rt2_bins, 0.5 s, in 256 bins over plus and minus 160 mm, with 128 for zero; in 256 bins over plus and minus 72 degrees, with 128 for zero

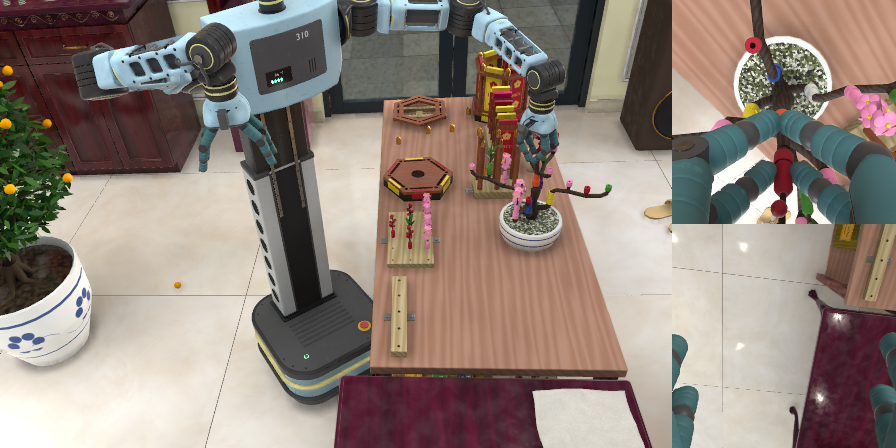R 454 -288 570, 0 0 -100, 47 88 0, 112, tips 19 -66 131, 19 66 131, -19 66 131, -19 -66 131. L 509 466 288, 0 0 -100, -97 -24 0, 0, tips 19 4 130, 19 -9 130, -19 -12 131, -19 11 131. Base. Camera 1416 -566 1197, -69 34 -64, 51 86 -9

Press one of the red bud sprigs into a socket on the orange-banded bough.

0 129 129 128 128 128 128 0 128 128 128 128 128 128 128 128 128 128 128 128 128 128 135 128 128 128 255 128 128 128 128 128 128 128 128 128 128 128 128 128 128 128
